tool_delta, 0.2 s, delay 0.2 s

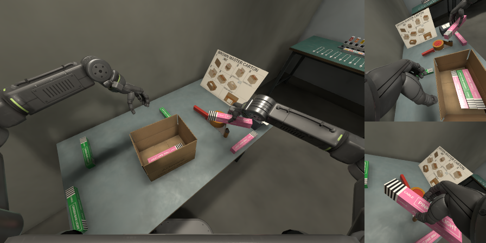R 228 483 431, -23 97 6, 20 -2 98, 28, tips 12 16 104, 17 57 105, 3 57 105, -10 55 102, -25 53 92. L -173 390 400, 10 96 -28, -60 -17 -78, 56, tips 13 -5 105, 18 -73 105, 3 -74 105, -11 -74 102, -23 -75 92. Base. Head 0 50. Camera 704, 0 77 64, 100 0 0

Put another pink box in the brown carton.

R601461491509501472485t499515496i501492498m500498499r500498499l500499500 L481518486499500500499t500500500i500500500m500500500r500500500l500500500 B500500500
